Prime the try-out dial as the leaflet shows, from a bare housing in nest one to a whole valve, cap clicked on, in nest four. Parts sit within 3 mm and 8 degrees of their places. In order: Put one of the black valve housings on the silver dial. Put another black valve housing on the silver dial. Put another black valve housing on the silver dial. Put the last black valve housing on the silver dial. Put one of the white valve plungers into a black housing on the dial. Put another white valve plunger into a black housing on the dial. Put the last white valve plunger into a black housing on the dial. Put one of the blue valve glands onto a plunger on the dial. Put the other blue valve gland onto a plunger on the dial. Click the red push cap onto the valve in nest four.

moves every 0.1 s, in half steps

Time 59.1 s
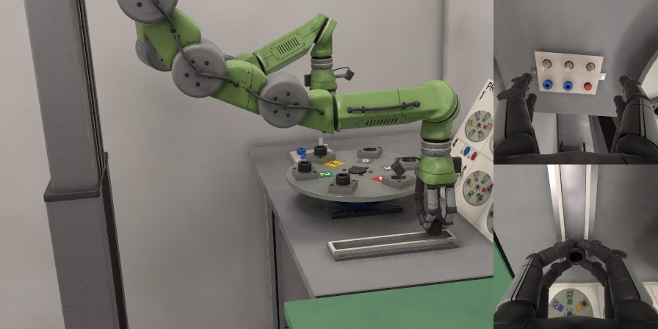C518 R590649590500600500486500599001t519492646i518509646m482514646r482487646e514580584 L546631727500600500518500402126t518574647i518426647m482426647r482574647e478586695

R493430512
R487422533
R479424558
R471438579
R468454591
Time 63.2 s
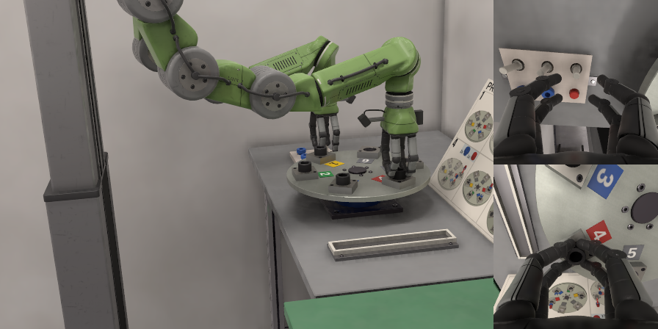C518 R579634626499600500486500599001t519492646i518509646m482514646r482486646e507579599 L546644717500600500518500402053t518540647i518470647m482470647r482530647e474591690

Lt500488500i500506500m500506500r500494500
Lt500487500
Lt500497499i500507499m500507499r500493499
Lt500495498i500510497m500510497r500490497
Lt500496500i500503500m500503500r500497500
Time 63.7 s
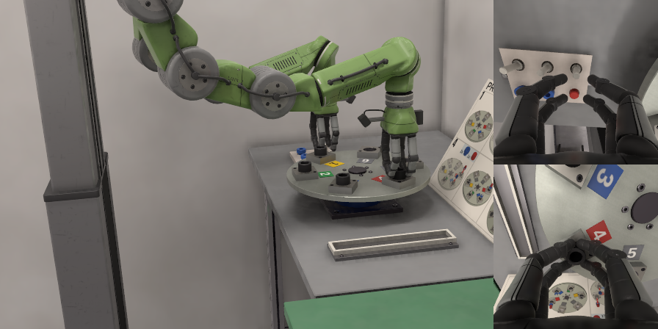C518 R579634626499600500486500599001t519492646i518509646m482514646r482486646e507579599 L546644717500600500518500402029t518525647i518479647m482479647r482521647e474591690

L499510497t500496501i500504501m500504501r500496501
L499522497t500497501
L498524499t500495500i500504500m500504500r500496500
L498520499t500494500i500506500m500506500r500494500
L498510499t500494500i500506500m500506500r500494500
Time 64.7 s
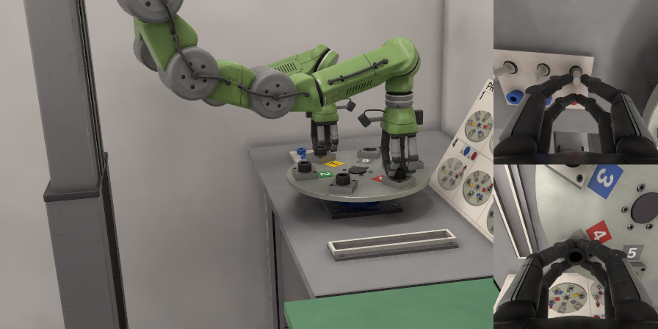C518 R579634626499600500486500599001t519492646i518509646m482514646r482486646e507579599 L546650716500600500518500402009t518514648i518489648m482493647r482507647e474593690

Lt500493497i500511495m500507496r500493496
Rt499499499i500498498m500497498r500503498 Lt500492497
Rt499490500i500507500m500504500r500496500
Rt500485501i500514501m500509501r500490501
Rt500485501i500515502m500510501r500490501
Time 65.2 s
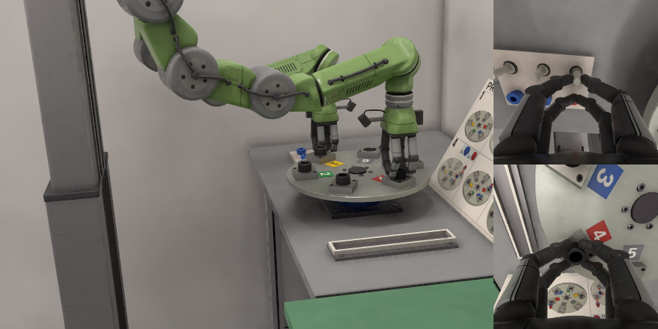C518 R579634626499600500486500599014t518484646i518514646m482517646r482483646e507579599 L546650717500600500518500402007t518513647i518490647m482494646r482506646e474593690

Ri500512501m500508501
Ri500505500
Rt500499500m500501500
hold
R497492497 L498488499
R497484497 L499474497
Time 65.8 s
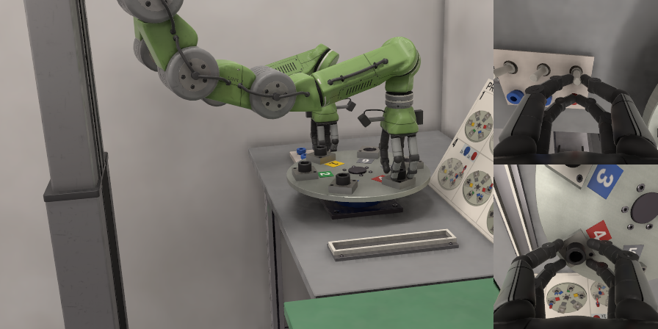C518 R579634625499600500486500599034t519475646i518525646m482524647r482475647e507579599 L546649717500600500518500402007t518513647i518490647m482494646r482506646e474593690

R498474499 L497454492
R497468497 L492438482
R488466476 L485432457
R476466452 L476432430
R465472426 L470436413
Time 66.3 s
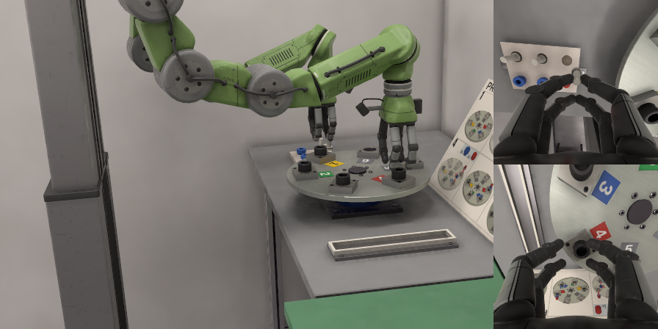C518 R578627623500600500486500599034t519475646i518525646m482524647r482475647e504578597 L544636711501600500518500402007t518513647i518490647m482494646r482506646e471589687

R460478406 L469442406
R456482400 L468448401
R456484400 L468452401
R456484400 L467462399
R458484401 L466474396
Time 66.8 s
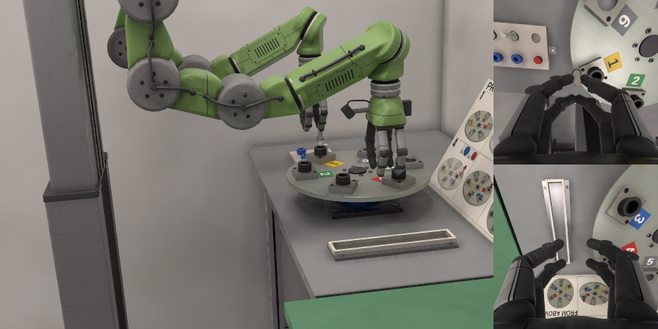C518 R567621599500600501486499599034t519475646i518525646m482524647r482475647e492580585 L536622686501600501518501402007t518513647i518490647m482494646r482506646e462584679

R458484406 L465486393
R460486411 L465494393
R465488426 L466496398
R473490439e476484484 L466498402
R480494460e485484490 L471502417
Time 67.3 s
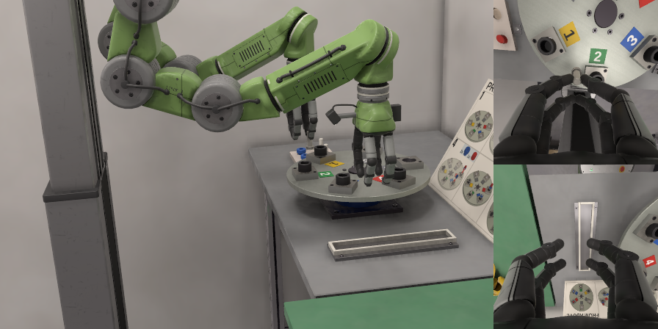C518 R557618576500600501486499599034t519475646i518525646m482524647r482475647e483578579 L528619659501600501518501402007t518513647i518490647m482494646r482506646e457584674

R488496476 L478504435
R494498489 L485508457
L491510475
L493508491
L496504499
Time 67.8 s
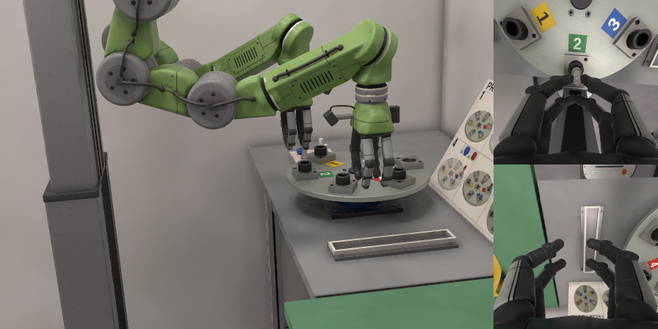C518 R555617571499600500486500599034t519475646i518525646m482524647r482475647e482576578 L523621645500600501518501402007t518513647i518490647m482494646r482506646e457586672

hold
hold
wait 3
L499500502
R497500501
hold
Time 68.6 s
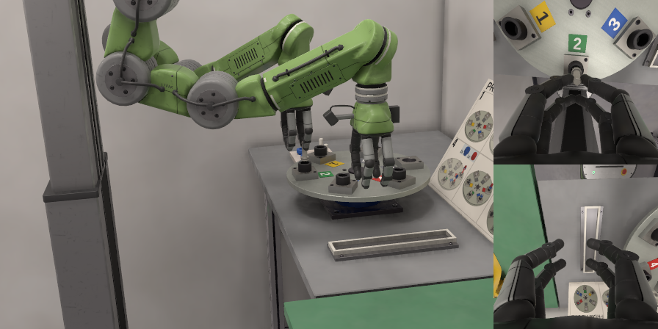C518 R555617571499600500486500599034t519475646i518525646m482524647r482475647e482577578 L523621645500600500518500402007t518513647i518490647m482494646r482506646e457586672

L497498501
hold
L497500501
L497508503
L497516503
L497526501e495512502
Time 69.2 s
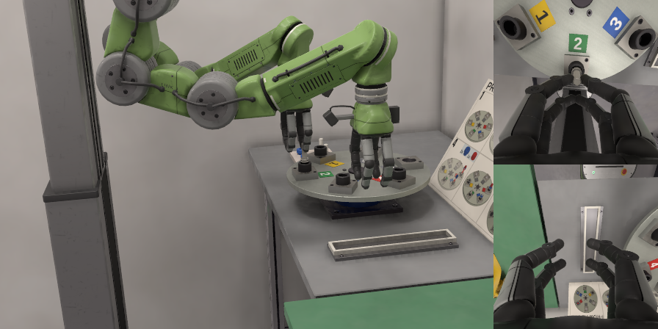C518 R555617571499600500486500599034t519475646i518525646m482524647r482475647e482577578 L523623646500600500518500402007t518513647i518490647m482494646r482506646e456587672

L497530501e495508502
L497526501
L497520501
L497512501
hold
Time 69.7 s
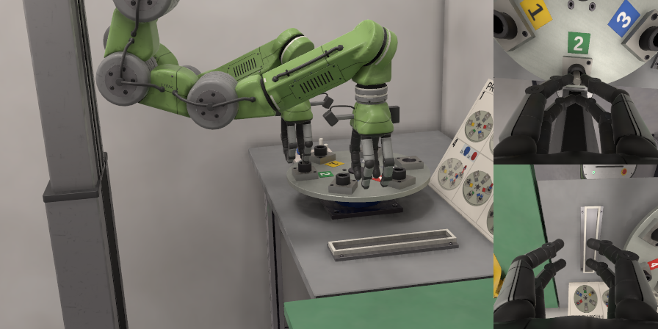C518 R555617571499600500486500599034t519475646i518525646m482524647r482475647e482577578 L523629646500600500518500402007t518513647i518490647m482494646r482506646e455590673

hold
Lt500494498i500508497m500505498r500495498
Lt500498499i500503499m500502499r500498499
Lt500501500i500499500m500499500r500501500
Li500499500
Lt500502500i500498500m500498500r500502500
Lt500503500i500498500m500498500r500502500
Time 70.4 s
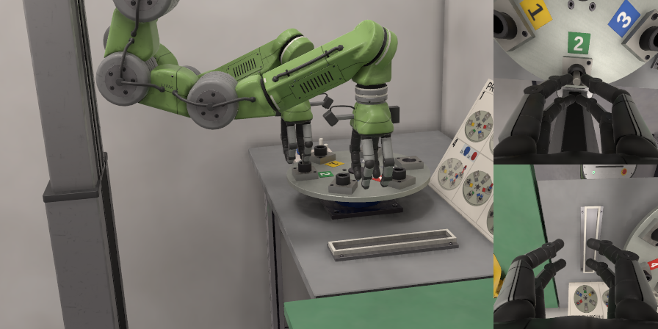C518 R555617571499600500486500599034t519475646i518525646m482524647r482475647e482577578 L523629646500600500518500402011t518515647i518488647m482492646r482508646e455590673

Lt500505500i500494500m500494500r500506500
Lt500508500i500491500m500488501r500512501
Lt500505500m500488501r500512501
Lt500502500
Lm500496500r500504500
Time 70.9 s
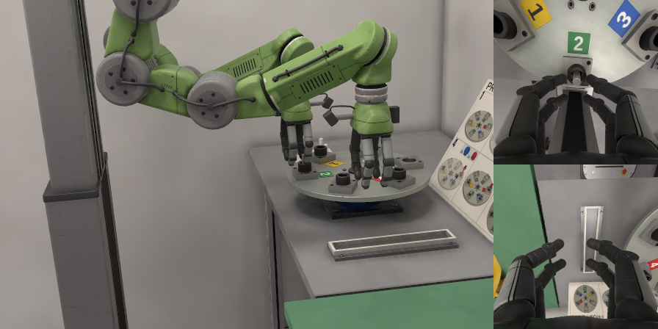C518 R555617571499600500486500599034t519475646i518525646m482524647r482475647e482577578 L523629646500600500518500402027t518522647i518479647m482480647r482520647e455590673

hold
hold
L497492501
L497484501
L497474501
L499468504
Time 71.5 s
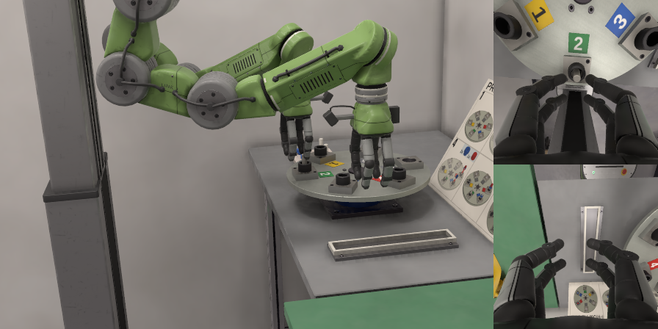C518 R555617571499600500486500599034t519475646i518525646m482524647r482475647e482577578 L523625646500600500518500402027t518522647i518478647m482479647r482521647e455588673

L503470525
L510476551
L516490578
L521502597
R499498502 L523510604
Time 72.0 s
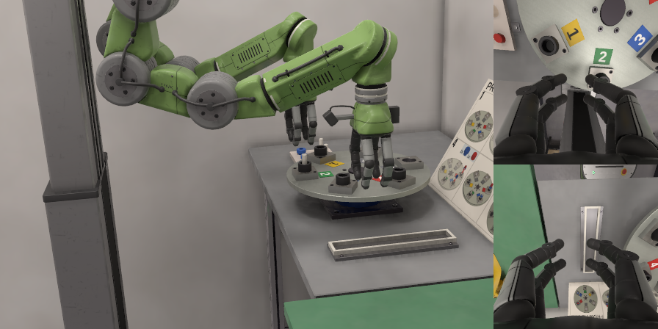C518 R555617571499600500486500599034t519475646i518525646m482524647r482475647e482577578 L528622664500600500518500402027t518522647i518478647m482479647r482521647e456584676

L523514604
L523516604
L521518603
L521518603
L521522603
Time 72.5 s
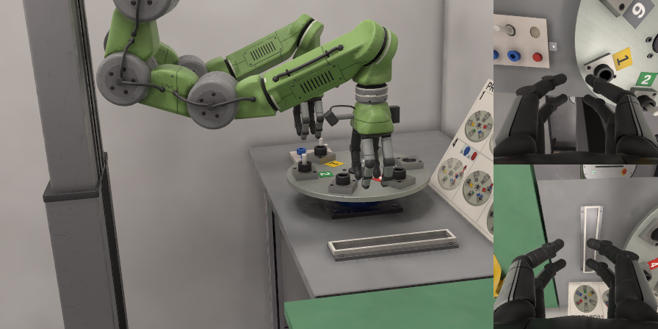C518 R555617571499600500486500599034t519475646i518525646m482524647r482475647e482577578 L533626688500600499518500402027t518522647i518478647m482479647r482521647e460585680

L524524602
L524528602
L522528601
L521530599
L520528594
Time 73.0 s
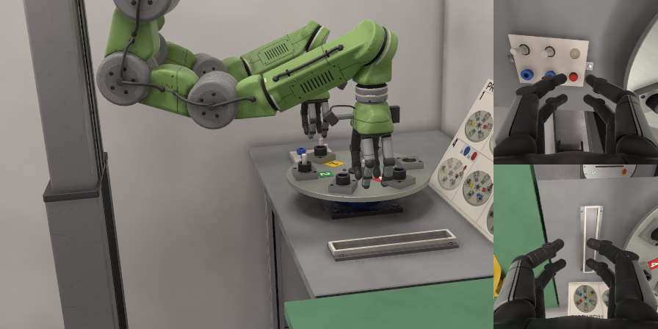C518 R555617572500600500486500599034t519475646i518525646m482524647r482475647e482577578 L540635717499600499518499402027t518522647i518478647m482479647r482521647e469585689

L519528587
L516530569
L510534549
L507530526
L503522510
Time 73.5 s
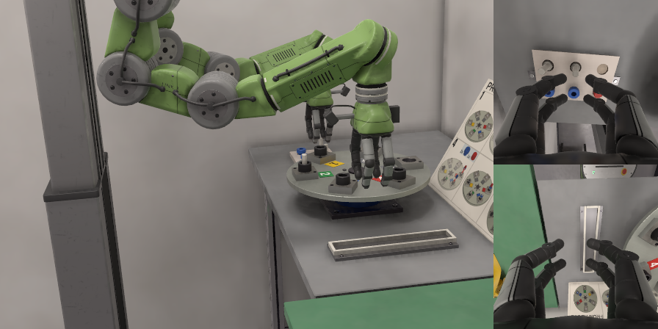C518 R555617572499600500486500599034t519475646i518525646m482524647r482475647e482577578 L544643731499600500518500402027t518522647i518478647m482479647r482521647e476586696

L499512502
L498504499
hold
hold
Le504468501
Le504466501
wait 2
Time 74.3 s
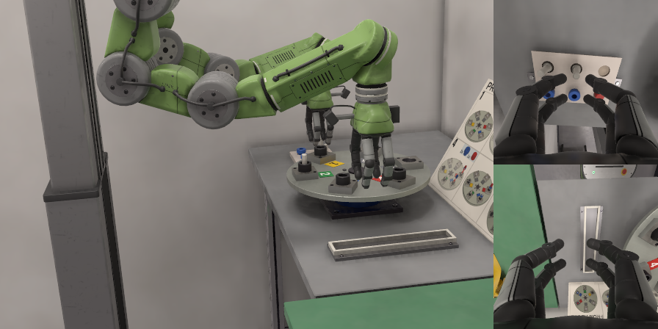C518 R555617572499600500486500599034t519475646i518525646m482524647r482475647e482577578 L544644732500600500518500402027t518522647i518478647m482479647r482521647e476586696

L498512499t500497500i500504500m500502500r500498500
L498524499t500494500i500506500m500505500r500495500
L498526499i500506500m500505500r500495500
L500520500t500494500i500506500m500505500r500495500
L498510499t500494500i500506500m500505500r500495500
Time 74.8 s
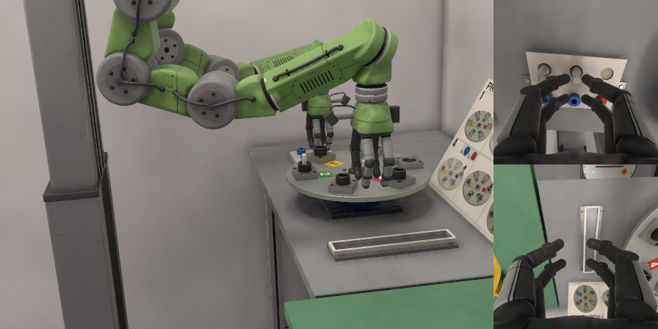C518 R555617572499600500486500599034t519475646i518525646m482524647r482475647e482577578 L544650732500600500518500402015t518515647i518484647m482484647r482516647e476588696

Lt500494500i500506500m500505500r500495500
Lt500494500i500507500m500505500r500495500
Lt500499499i500502499m500505500r500495500
Lm500505500r500495500
Lm500506500r500494500
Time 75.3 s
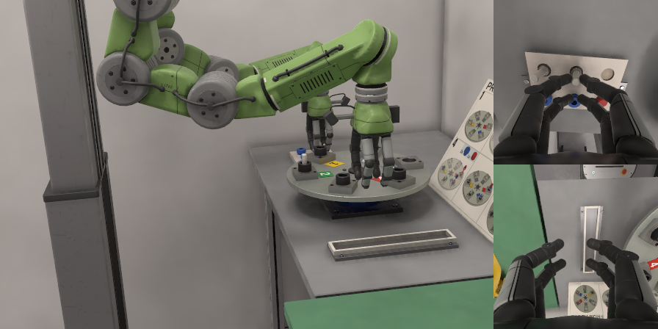C518 R555617572499600500486500599034t519475646i518525646m482524647r482475647e482577578 L544650732500600500518500402009t518512647i518487648m482490647r482510647e476588696

Lm500506500r500494500
Lt500495499i500508498m500504498r500496498
Lt500492498i500511496m500507496r500493496
L498488499i500511496
L497474497t500492497i500511496m500507496r500493496
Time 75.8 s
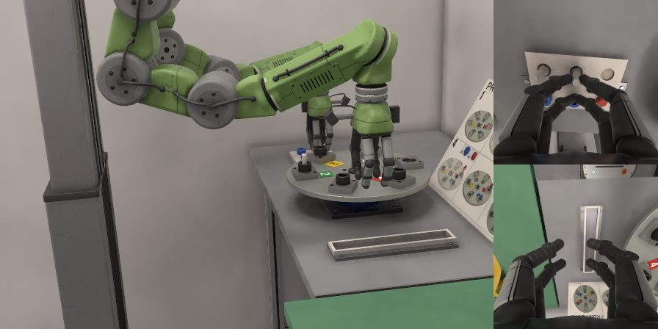C518 R555617572499600500486500599034t519475646i518525646m482524647r482475647e482577578 L544650732500600500518500402007t518511647i518488647m482494646r482506646e476588696

L499456487
L499442470
L499442439m500507497
L497448415
L497454400
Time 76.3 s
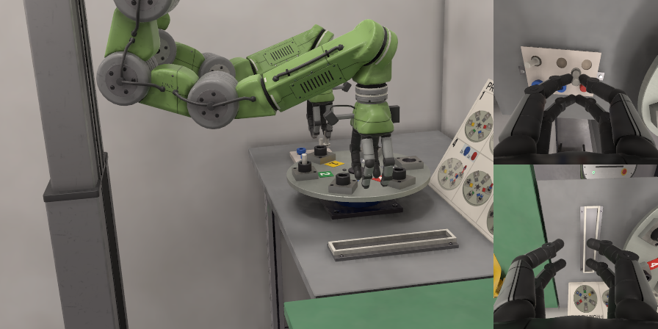C518 R555617572499600500486500599034t519475646i518525646m482524647r482475647e482577578 L544636720501600501518501402007t518511647i518488647m482494646r482506646e473585691

L499456396
L499458396
L499460396
L499462396
L498462398
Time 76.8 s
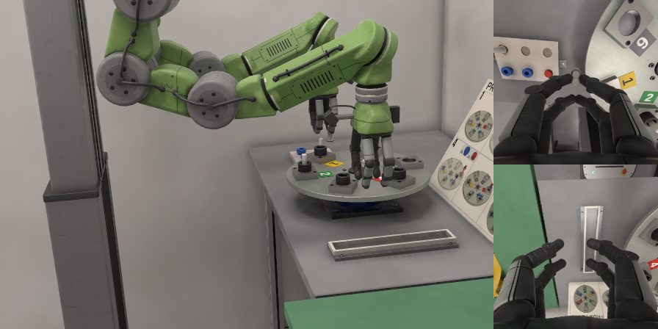C518 R555617572499600500486500599034t519475646i518525646m482524647r482475647e482577578 L544626696501600501518501402007t518511647i518488647m482494646r482506646e470583682

L497466395
L496472393
L497482389
L499488390
L498494392
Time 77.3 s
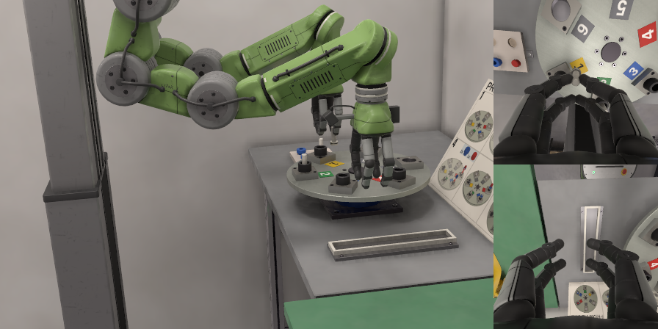C518 R555617571499600500486500599034t519475646i518525646m482524647r482475647e482577578 L543619667500600501518501402007t518511647i518488647m482494646r482506646e471580674

L496498391
L496498391
L498496392
L499496396
L497498404
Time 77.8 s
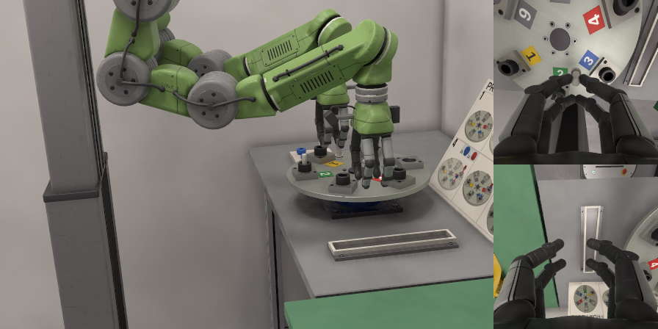C518 R555617571499600500486500599034t519475646i518525646m482524647r482475647e482577578 L543619636500600501518501402007t518511647i518488647m482494646r482506646e476580664

L498500419
L497504436
L497508460
L496508479
L498506495
